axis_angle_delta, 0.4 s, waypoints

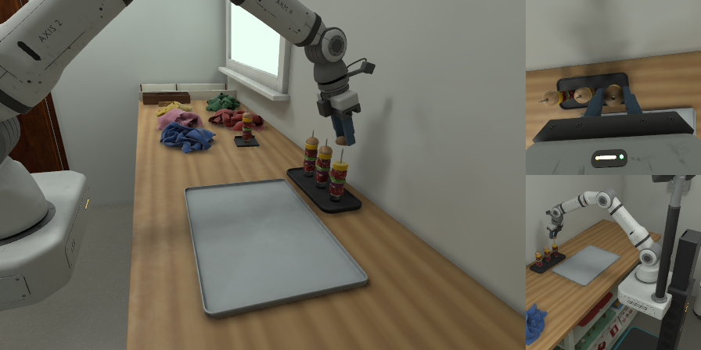R 777 48 185, 37 -2 -93, -3 -100 2, 35. Base. Camera 334 -575 412, 31 85 -42, 94 -33 4

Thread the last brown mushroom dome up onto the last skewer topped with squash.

position: 0.2 0.0 -3.0; rotation: 0.21 -0.19 -0.96 0.1; gripper: 3.3
